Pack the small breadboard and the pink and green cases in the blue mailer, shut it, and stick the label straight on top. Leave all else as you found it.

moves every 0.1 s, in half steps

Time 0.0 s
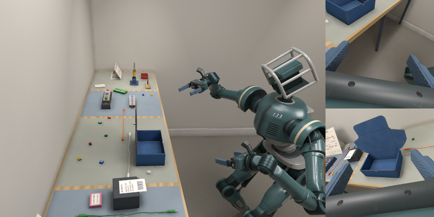C528 R542652600418524448452521585110e609684683 L583682491449544574583505555110e672702446

hold
R500496500 L500496500
R500488500e500488500 L500488500e500488500
R500476500e500478500 L500476500e502476501
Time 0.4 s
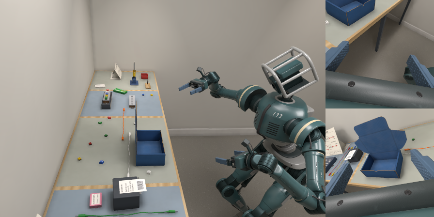C528 R542650600418524448452521585110e609683684 L583680491449544574583505555110e672701446

R500466500e501466498 L500466500e502464501
R500456500e500456500 L500458500e500456500
R500448500e499446502 L500448500e496452498
R500446500e500442504 L500446500e495452497
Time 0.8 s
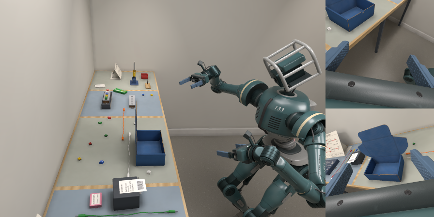C528 R542639600418524448452521585110e609673684 L583669491449544574583505555110e671692446

R500452500e499450502 L500452500e498456499
R500460500e500460500 L500460500e500460500
R500464500e500464500 L500462500e502462501
R500462500e500462500 L500462500e500462500
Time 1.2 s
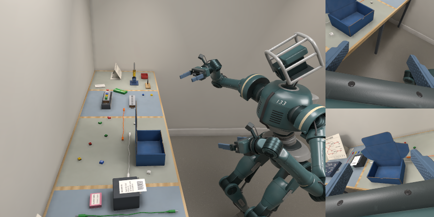C528 R542630600418524448452521585110e609663684 L583660491449544574583505555110e671682446

R500462500e500462500 L500462500e500462500
R500462500e500464500 L500462500e502462501
R500460500e500460500 L500460500e500460500
R500462500e500462500 L500462500e500460500
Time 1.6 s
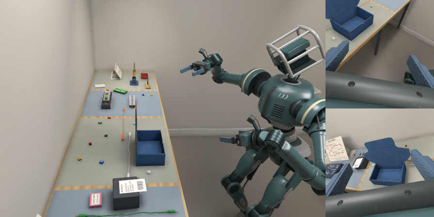C528 R542621600418524448452521585110e609655684 L583651491449544574583505555110e671674446

R500462500e500464500 L500462500e500462500
R501462498e500462500 L500462500e500462500
R500460500e500460500 L500460500e500460500
R500462500e500462500 L500462500e502460501
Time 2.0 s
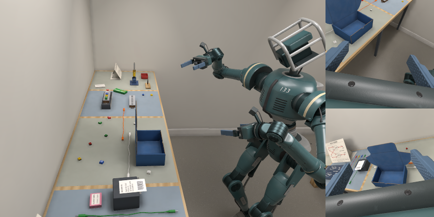C528 R542613600418524448452521585110e609646684 L583643491449544574583505555110e671665446

R500464500e501464498 L500462500e502460501
R500466500e500470496 L500466500e504462502
R500476500e500480496 L500476500e504470502
R500488500 L500490500e502486501
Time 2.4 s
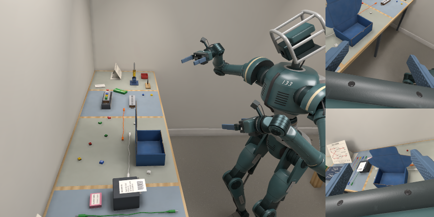C528 R542607600418524448452521585110e609640683 L583637491449544574583505555110e672657446

L500498500
hold
hold
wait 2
L500498500
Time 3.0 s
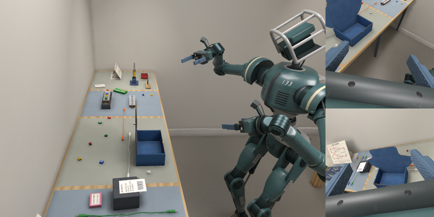C528 R542607600418524448452521585110e609639683 L583637491449544574583505555110e672657446

L498494504501500503500
L497486510505502507500e501496498
L496476516508504511500e502494496
L494466519510504515500e499494497
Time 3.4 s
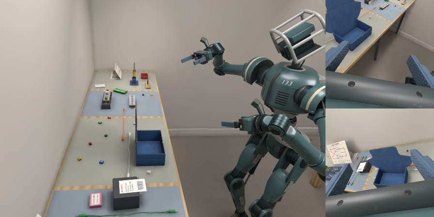C528 R542606600418524448452521585110e609639683 L583634493448539576584507554110e672656446

L492458523513504518500e499494497
L493448526515504522500e500492496
L495440527518504526500e501490494
L494432528521504528500e501490494
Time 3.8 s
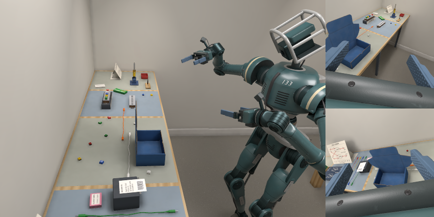C528 R542607600418524448452521585110e609639683 L581623498445522581584515553110e672655445

L493424526525500530500e498488495
L495418522527498530500e501488494
L494416515529496530500e502486492
L493414508533492527500e502484492
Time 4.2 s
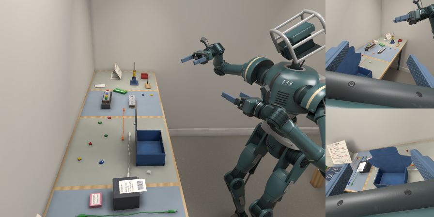C528 R542606600418524448452521585110e609639683 L580605503443493582579523557110e671651443

L489416499534486525500e502486492
L486420488534482521500e502484492
L483430477536478517500e501484494
L477440467536472513500e504484493
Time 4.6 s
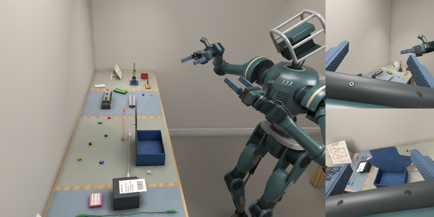C528 R542606600418524448452521585110e609639683 L577588501437463568567518572110e672648442

L471454457534468505500e501484494
L467468448531464497500
L464490441529460488500e504482493
L462510436526458482500
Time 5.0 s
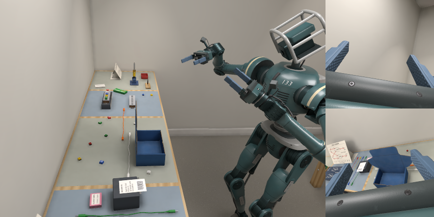C528 R542606600418524448452521585110e609639683 L570581490422451539545499589110e672644440

L461532433521456475500e504480493
L466548433517456468500e504480493
L471566436515458460500e504480493
L480580441511460454500e504480493
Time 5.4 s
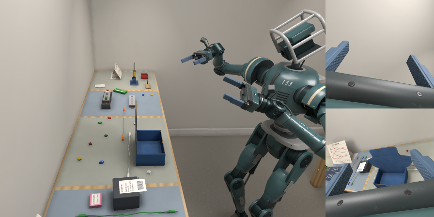C528 R542606600418524448452521585110e609639683 L563591476405469505512479597110e673640438

L491590450507464449500e500482496
L502596458506470447500e500482496
L514596469507474445500e497482496
L527592480506480442500e495484497
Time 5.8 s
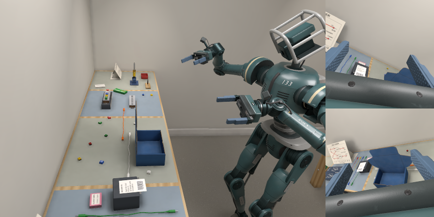C528 R542606600418524448452521585110e609639683 L563611467402507481480475595110e674636438

L534588491506486442500e492484498
L543580501506490444500e489484499
L550568509505494446500e489484499
L552558513504498450500e491486500
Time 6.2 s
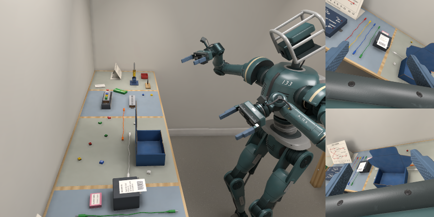C528 R542606600418524448452521585110e609639683 L572629467416547475463483591110e672632437

L553548515504500455500
L550538516502502458500
L546530516501504464500
L542522514500504470500
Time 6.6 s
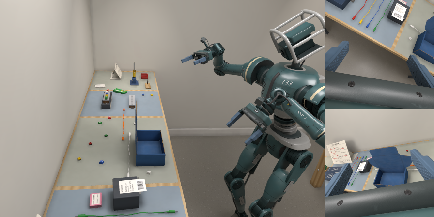C528 R542606600418524448452521585110e609639683 L583638470434571477461493592110e670630437

L539516512500504475500
L531512510500504479500
L521508507500502484500
L514504503500502491500
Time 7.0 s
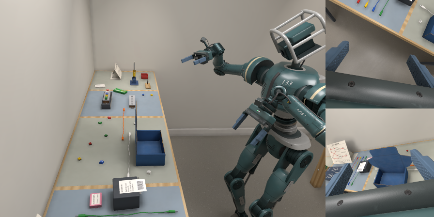C528 R542606600418524448452521585110e609639683 L590640472446581478463500593110e669628437

L506502501
hold
hold
hold
R500502500
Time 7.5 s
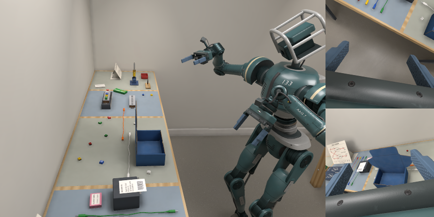C528 R542606600418524448452521585110e609639683 L591641473446582479463500593110e669628437

R496508498501500498500
R494520494501500494500e496502498
R490532493501502489500e490508493
R488546489503502486500e489512492
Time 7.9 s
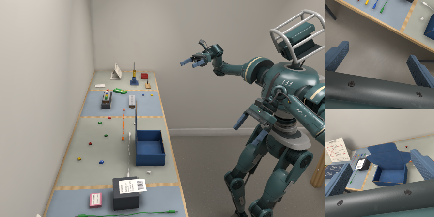C528 R540612599419529449454522586110e608640683 L591641473446582479463500593110e669628437

R487558486504502484500e490512490
R489570483506502481500e487512486
R491580479507502479500e485514482
R493586476510502478500e481514481
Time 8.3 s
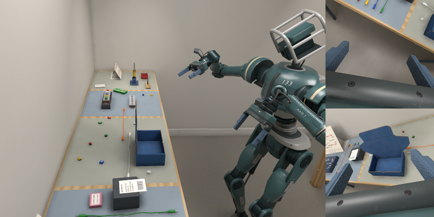C528 R538628594424543452459525588110e606643680 L591641473446582479463500593110e669628437

R497592471512502477500e477512479
R501596469513502475500e476512478
R507596470515500476500e477512476
R512596470519500478500e476510478
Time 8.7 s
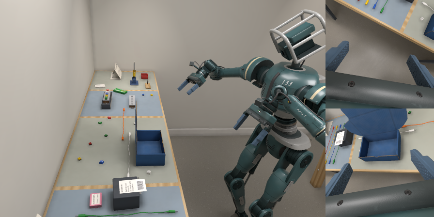C528 R539649587433561458463521591110e601646675 L591641473446582479463500593110e669628437

R518592471519500481500e477508476
R522586473519498483500e478508474
R521580477520498484500e477506476
R520572484518498487500e478500477
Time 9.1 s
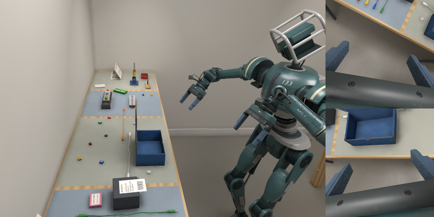C528 R543667582441574468464512593110e596648669 L591641473446582479463500593110e669628437

R521564486517498489500e483500481
R521554491518498492500e485502482
R517544493515498494500e487500486
R514534496512498495500e488498489
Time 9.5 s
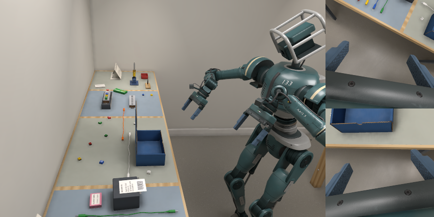C528 R547678580446581476463503593110e592648666 L591641473446582479463500593110e669628437

R510522499508500498500e491500491
R505512498505500498500
hold
hold
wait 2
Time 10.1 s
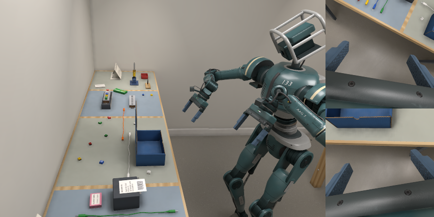C528 R548680579447582479463500593110e591648664 L591641473446582479463500593110e669628437

B501498499
B502495499
B503493498
B504490498
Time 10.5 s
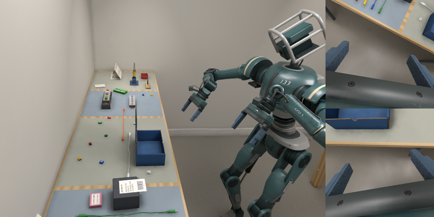C528 R547680582447582479464500593110e590648666 L589641475446582479464500593110e667628439

B505488497
B506485496
B507483495
B508481495
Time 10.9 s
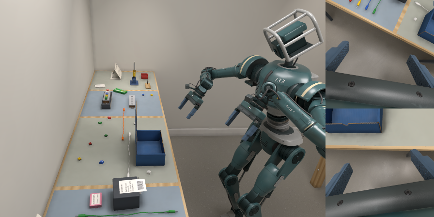C528 R542680589446582480465500594110e586648672 L582641481446582480465500594110e661628444

B509479495
B510477494
B511474493
B512472493
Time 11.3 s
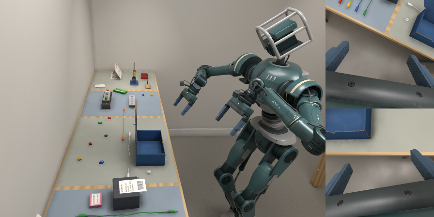C528 R534680599446582481467500594110e580648681 L573641491446582481466500594110e651628452

B513470493
B513470492
B513468491
B514466491
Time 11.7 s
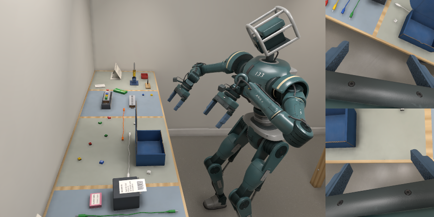C528 R524680614446582482469500595110e573648694 L560641504445582482469500595110e638628463

B515464491
B516464491
B516463490
B516462490
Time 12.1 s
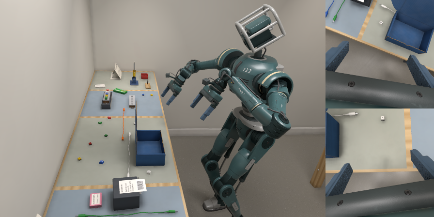C528 R513680631445582484472500596110e564648709 L546641521445582484472500596110e623628477

B516461490
B516460490
B516460490
B517460489
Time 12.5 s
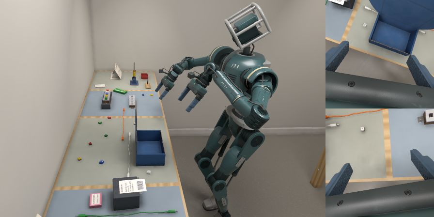C528 R502680650445582486475500597110e556648727 L532641539444582486475500597110e607628492

B517461489
B517461490
B516460490
B516460490
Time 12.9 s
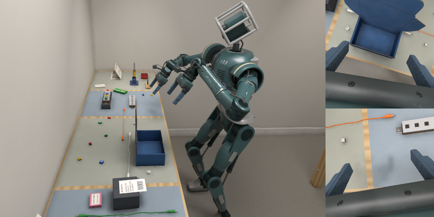C528 R492680669444582487478500598110e548648744 L517641557444582487478500597110e591628508

B516462490
B516463490
B515464491
B515464491
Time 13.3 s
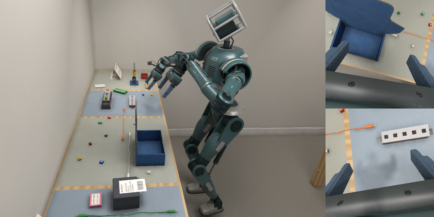C528 R482680687444582489481500598110e540648761 L505641574443582489481500598110e577628524

B515465491
B514467491
B513469492
B513470492
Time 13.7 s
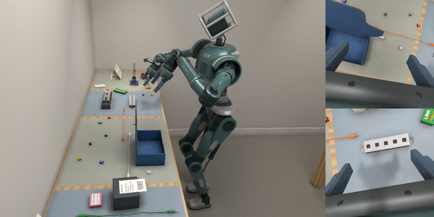C528 R474680703444582490483500599110e534648776 L494641590443582490483500599110e564628538

B512471493
B511473493
B510476493
B509478494
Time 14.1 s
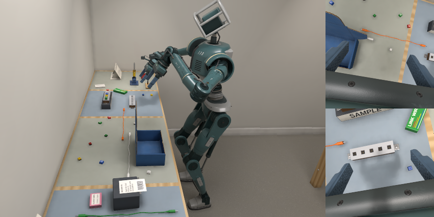C528 R469680717443582492485500599110e530648788 L486641603443582492485500599110e555628549

B509480495
B508482496
B507484496
B505486496
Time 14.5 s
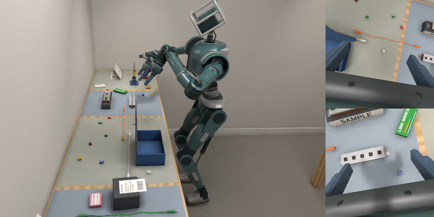C528 R465680724443582492486500599110e527648796 L481641610443582492486500599110e548628557

B504489497
B504492498
B503495499
B501497499
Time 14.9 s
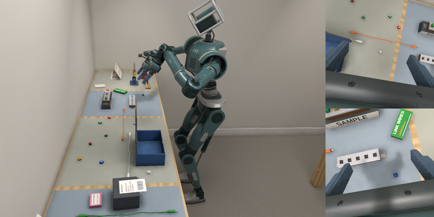C528 R463680729443582493487500599110e525648800 L478641615443582493487500599110e545628561

hold
hold
hold
hold
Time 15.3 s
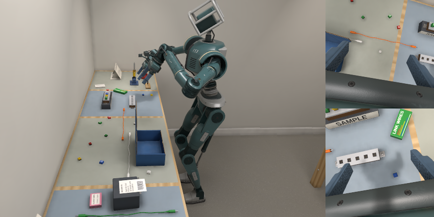C528 R463680729443582493487500599110e526648801 L478641615443582493487500599110e545628562

hold
R493504505500504500460
R482508508500510500500
R466516516500518500500
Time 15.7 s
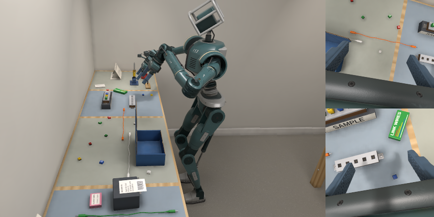C528 R460682730443582496493500600096e525649800 L478641615443582493487500599110e545628562

R454522523500526500500
R444526528500530500500
R438528530500532500500
R440528531500534500500
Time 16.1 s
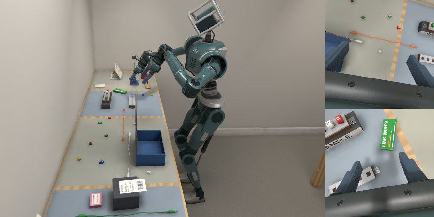C528 R448688736444582509516500599070e521652795 L478641615443582493487500599110e545628562

R440530531501534503500
R441538529501528503500
R442546528500524500500
R444556527500520500500
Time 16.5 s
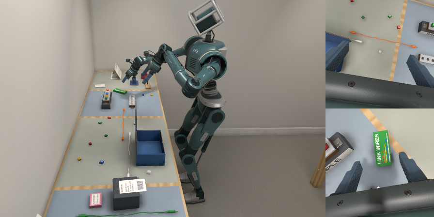C528 R435697743447582521536500593070e516656787 L478641615443582493487500599110e545628562

R451558523499516502500
R466546516499510502500
R479528509500504500500
R491514504502502501500
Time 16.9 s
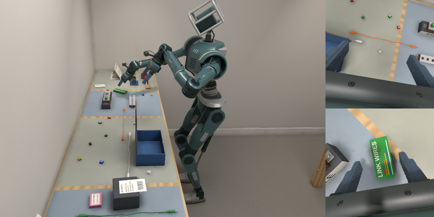C528 R428706746449582524543500590070e514658782 L478641615443582493487500599110e545628562

hold
R500500500500500500500
hold
R497502501500500500493
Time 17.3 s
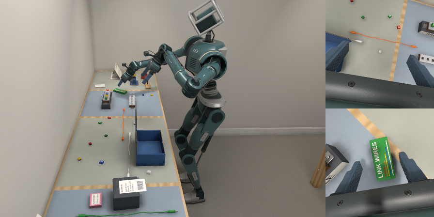C528 R427706746449582524543500590070e513659781 L478641615443582493487500599110e545628562

R493510505
R486524508
R479540514500498500500
R475550516
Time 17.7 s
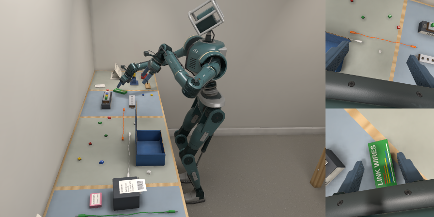C528 R424712748448582524542500591063e513660780 L478641615443582493487500599110e545628562

R480548512
R487542507
R491534504
R494526503
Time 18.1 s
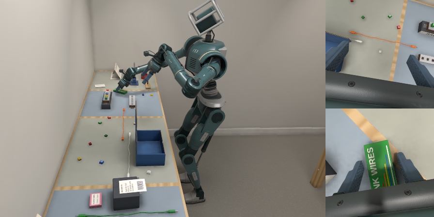C528 R421721749448582524542500591063e512662776 L478641615443582493487500599110e545628562

R497514501
hold
hold
R500500500498500499481
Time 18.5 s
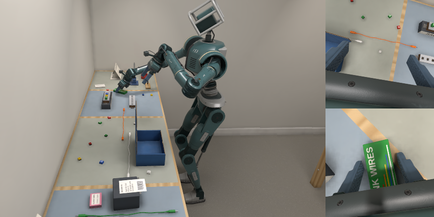C528 R421722749448582524542500591062e512663775 L478641615443582493487500599110e545628562

hold
hold
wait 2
R500498500
R500496500500498500494
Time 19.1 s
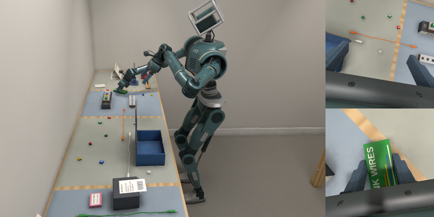C528 R421722749449583523542500591047e512662775 L478641615443582493487500599110e545628562

R500486500
R498472499
R500446500
R500424500500502500500
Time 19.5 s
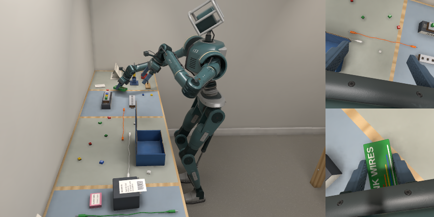C528 R421713749448582523541500591047e512660777 L478641615443582493487500599110e545628562

R500410500
R502406496500500500500
R513416493500494500500
R527430488500488500500
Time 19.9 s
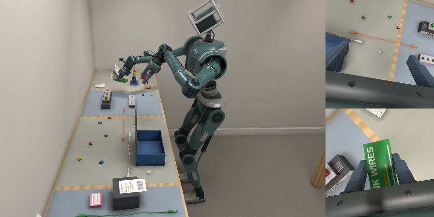C528 R423695748447582522539500592047e511654782 L478641615443582493487500599110e545628562

R546444477500482500500
R566460467500476500500
R577474462501470498500
R584480459499468497500
